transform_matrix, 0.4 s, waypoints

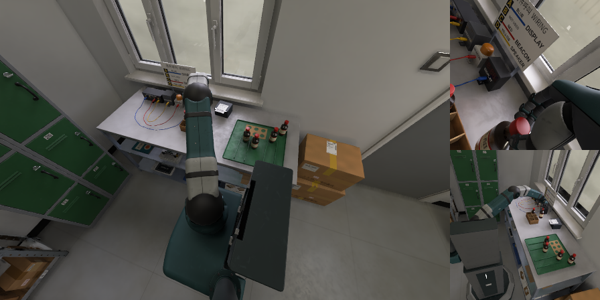R 383 -678 962, -1 0 -100, 42 -91 -1, 19, tips 14 30 124, 25 64 126, 6 64 125. Base. Head -72 54. Camera -37 103 1606, 18 -55 -81, -95 -32 0
matrix: 0.907 0.420 -0.008 0.383 0.420 -0.907 0.003 -0.678 -0.006 -0.006 -1.000 0.962; gripper: 0.019; thumb: 0.014 0.030 0.124; index: 0.025 0.064 0.126; middle: 0.006 0.064 0.125
base: 0.000 0.000 0.000
head: -1.249 0.949

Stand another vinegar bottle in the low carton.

matrix: 0.868 0.496 -0.003 0.457 0.496 -0.868 0.002 -0.670 -0.002 -0.003 -1.000 0.960; gripper: 0.004; thumb: 0.018 0.053 0.116; index: 0.022 0.050 0.121; middle: 0.006 0.054 0.121
